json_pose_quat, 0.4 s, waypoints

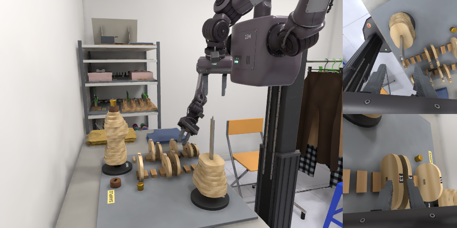R 354 -166 169, 57 50 -65, 76 -1 66, 25. L 349 162 468, -13 -20 -97, 84 -55 0, 49. Base. Camera 736 898 580, -28 -93 -23, -96 29 0
{"right": {"position": [0.354, -0.166, 0.169], "rotation": [0.067, 0.579, 0.701, 0.412], "gripper": 0.025}, "left": {"position": [0.349, 0.162, 0.468], "rotation": [0.058, 0.872, 0.473, -0.107], "gripper": 0.049}, "base": [0.000, 0.000, 0.000]}

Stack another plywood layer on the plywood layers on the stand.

{"right": {"position": [0.404, -0.287, 0.154], "rotation": [-0.085, 0.660, 0.694, 0.275]}, "left": {"position": [0.349, 0.161, 0.468]}}
